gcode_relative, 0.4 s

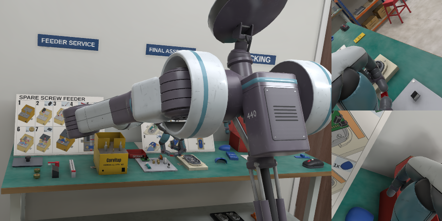R 868 -479 122, -10 -18 -98, 86 -50 0, 40, tips 21 16 153, 21 100 155, 9 54 93. L 661 -54 49, 0 0 -100, 41 91 0, 3, tips 24 -41 133, 27 -73 135, 9 -54 83. Base. Camera -741 604 563, 90 -39 -19, -38 -92 9

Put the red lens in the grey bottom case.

T1 G91 G1 X0.0 Y0.0 Z0.0 A0.0 B0.0 C0.0 S40.6
T2 G91 G1 X14.9 Y-62.4 Z0.0 A-0.3 B-0.1 C15.8 S0.0
